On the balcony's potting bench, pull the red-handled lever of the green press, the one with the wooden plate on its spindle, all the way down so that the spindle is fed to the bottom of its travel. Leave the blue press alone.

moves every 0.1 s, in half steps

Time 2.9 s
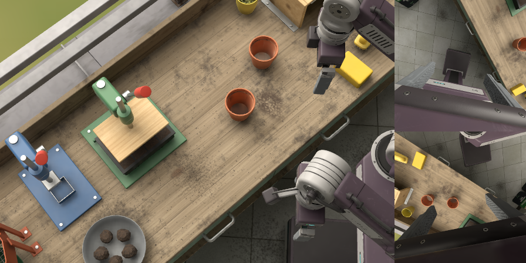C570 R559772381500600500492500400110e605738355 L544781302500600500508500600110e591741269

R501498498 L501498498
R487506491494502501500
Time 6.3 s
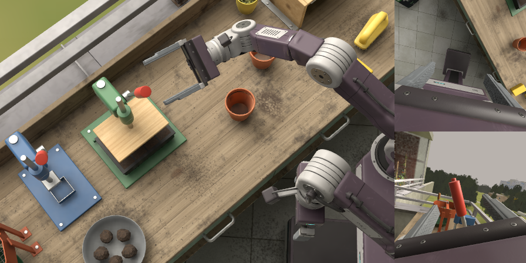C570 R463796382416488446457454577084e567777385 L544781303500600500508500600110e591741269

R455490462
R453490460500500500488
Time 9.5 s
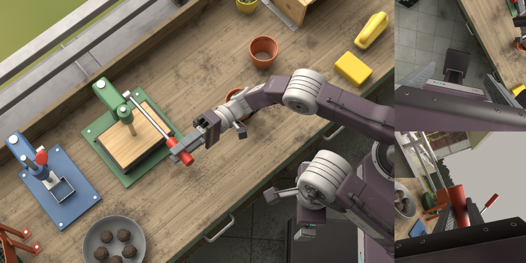C570 R472839349426482435506402521027e555800378 L545781302500600500508500600110e591741269

hold
hold
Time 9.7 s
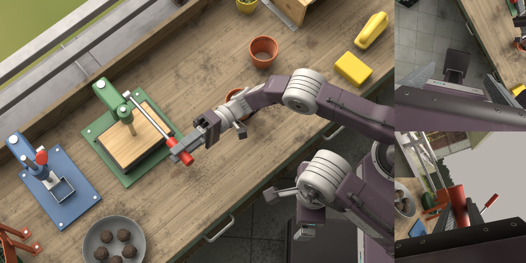C570 R472839349426482435506402521027e555799377 L545781302500600500508500600110e591741269

R498492499497500495500
R495468503489500488500
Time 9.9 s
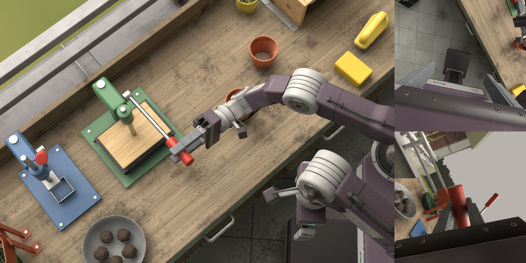C570 R471837349426482435504403523027e555799377 L545781302500600500508500600110e591741269

R490440509479502481500
R485426514474500478500
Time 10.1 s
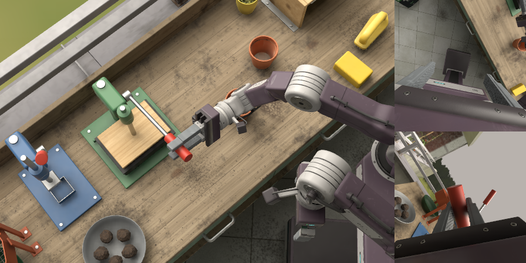C570 R470830351425482437496405532027e556793377 L545781302500600500508500600110e591741269

R482422519471500476500
R477422524471502476500
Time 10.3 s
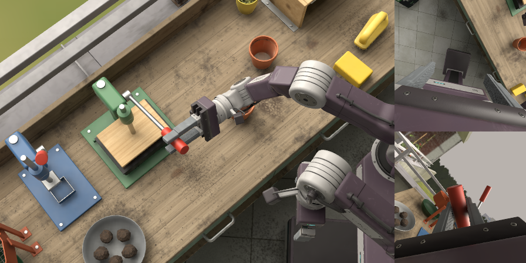C570 R468822353423483438486410542027e557787377 L545781302500600500508500600110e591741269

R474426527471502476500
R471428532471502476500
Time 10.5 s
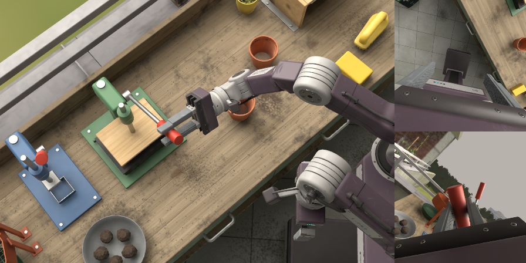C570 R466815356421484440478417551027e559782376 L545781302500600500508500600110e591741269

R466430535471502476500
R465434540471502476500
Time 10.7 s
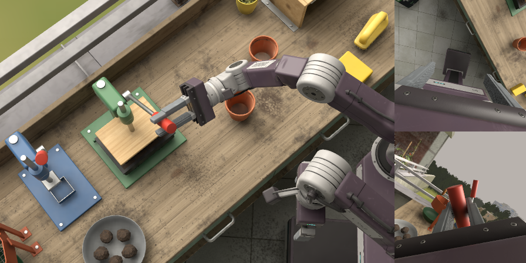C570 R462808360420485442470426560027e561779377 L545781302500600500508500600110e591741269

R461440543471502476500
R459444543472502478500
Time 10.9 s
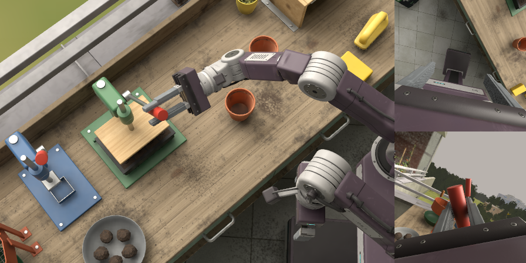C570 R458802365419487443463436568027e562778377 L545781303500600500508500600110e591741269

R463454540475502482500
R468464535478504485500
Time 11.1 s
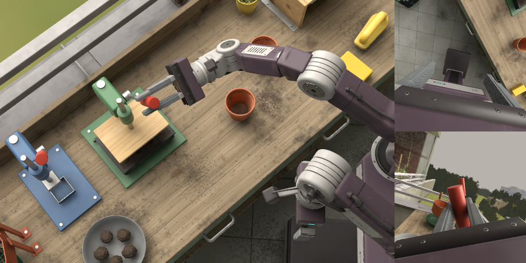C570 R455798369418488444459444572027e561779379 L545781303500600500508500600110e591741269

R475474525485504489500
R484482517490504494523
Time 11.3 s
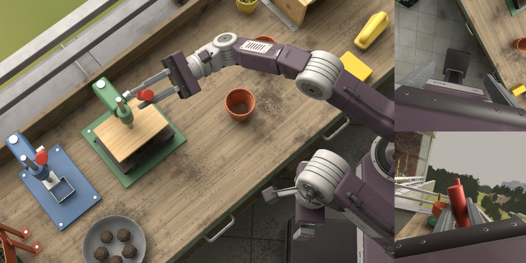C570 R452796372417490445456451575027e561781380 L544781303500600500508500600110e591741269

R491488506
hold
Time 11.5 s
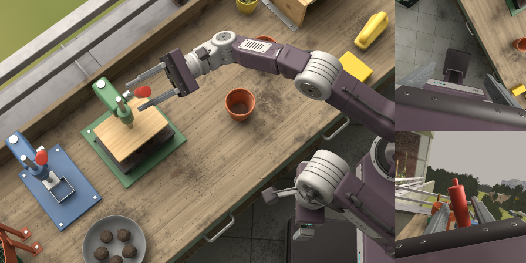C570 R451795373417490446456453576050e561782380 L544781302500600500508500600110e591741268

hold
R506498500500502502529
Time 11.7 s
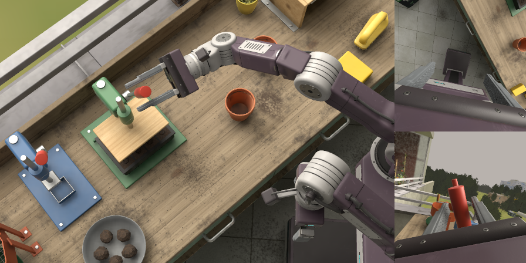C570 R451794373416489446457453577064e561782380 L544781302500600500508500600110e591741268

R523500511
R543504524500500500531
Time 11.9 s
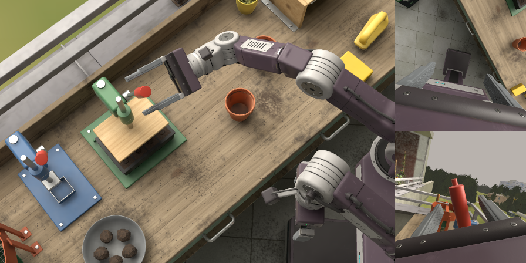C570 R453795375416489447457452577093e562781380 L544781302500600500508500600110e591741269

R565506537
R580508548
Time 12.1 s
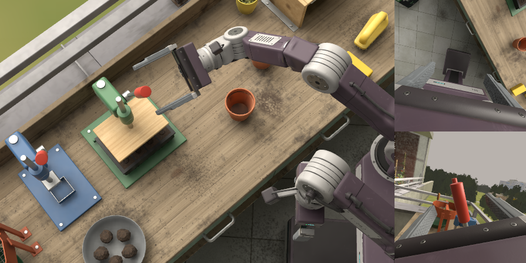C570 R458796378416489447457453577110e565777382 L544781302500600500508500600110e591741269

R587508552
R584508549
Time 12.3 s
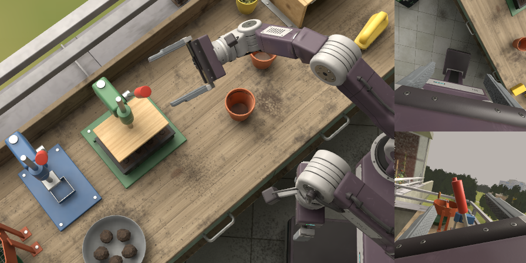C570 R470797385416489447458453577110e569774386 L545781302500600500508500600110e591741269

R569506538
R550506527
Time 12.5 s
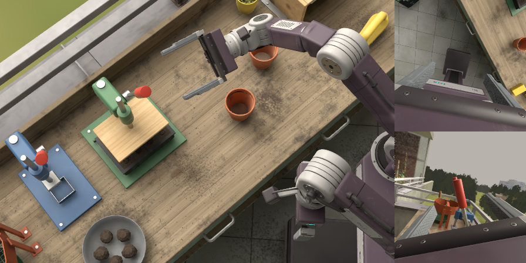C570 R476798389416489447458453577110e573772388 L545781303500600500508500600110e591741269

R526502512
hold
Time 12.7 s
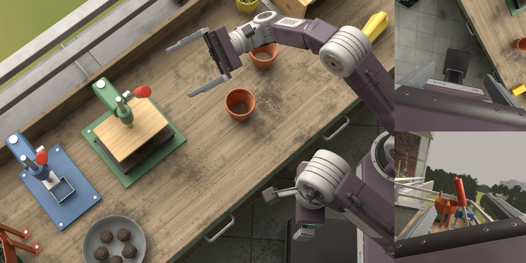C570 R478798391416489447457453577110e574772390 L544781302500600500508500600110e591741269

hold
hold
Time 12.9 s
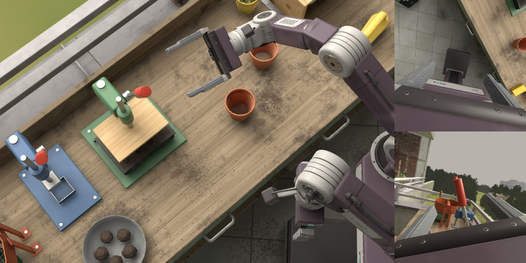C570 R478798391416489446457453577110e574772390 L544781302500600500508500600110e591741269

R503498497
hold
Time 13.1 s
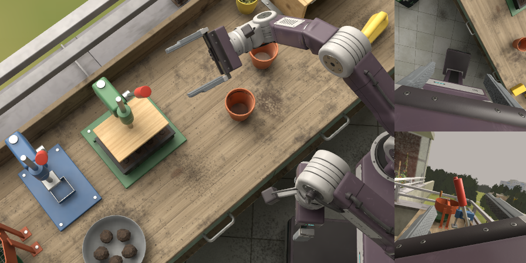C570 R478798391416489446457453577110e574772390 L544781302500600500508500600110e591741269

R505498497
R505496495
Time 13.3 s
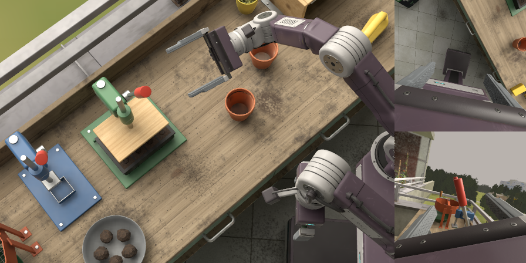C570 R478798391416489446457453577110e574772390 L544781302500600500508500600110e591741269

R505496495
hold
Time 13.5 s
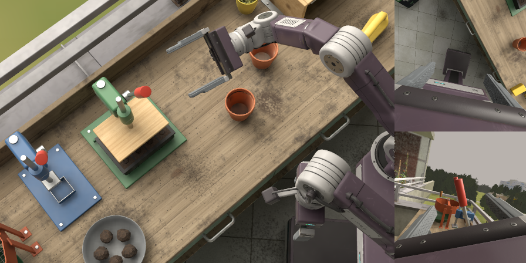C570 R478798390416489446457453577110e574771389 L544781302500600500508500600110e591741269

hold
hold
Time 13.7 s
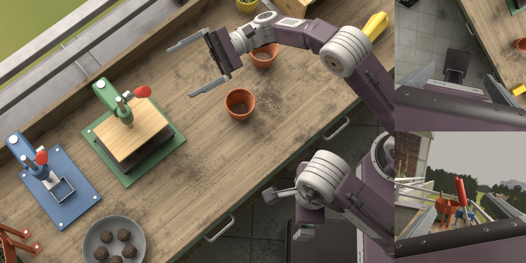C570 R478798390416489446457453577110e575771389 L544781302500600500508500600110e591741269

hold
hold
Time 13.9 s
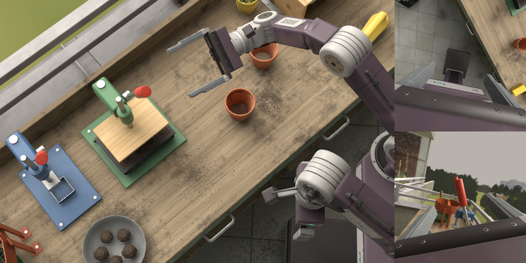C570 R478798390416489446457453577110e575771389 L544781302500600500508500600110e591741269

hold
hold
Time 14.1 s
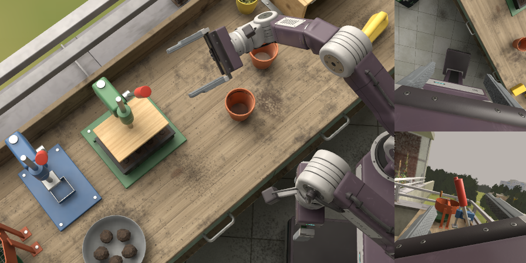C570 R478798390416489446457453577110e575771389 L544781302500600500508500600110e591741269

hold
hold
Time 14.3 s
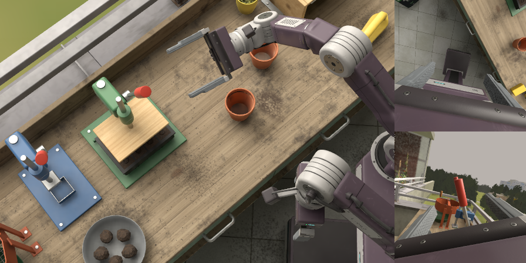C570 R478798390416489446457453577110e575771389 L544781302500600500508500600110e591741269

hold
hold
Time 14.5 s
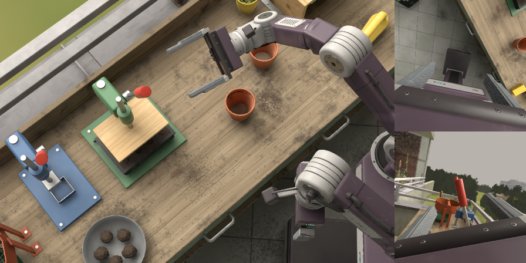C570 R478798390416489446457453577110e575771389 L544781302500600500508500600110e591741269

hold
hold
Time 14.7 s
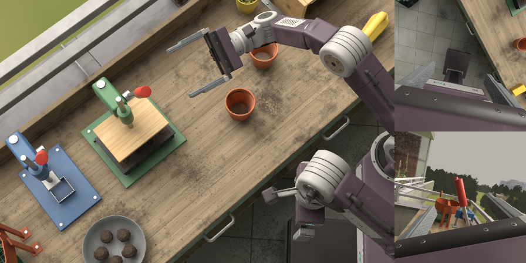C570 R478798390416489446457453577110e575771389 L544781302500600500508500600110e591741269

hold
hold
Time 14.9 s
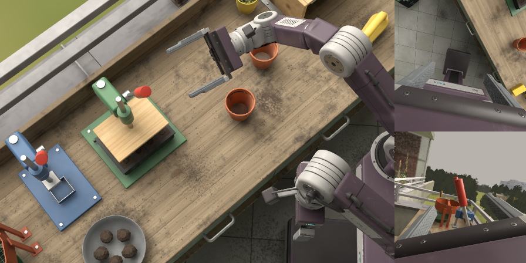C570 R478798390416489446457453577110e575771389 L544781302500600500508500600110e591741269

done
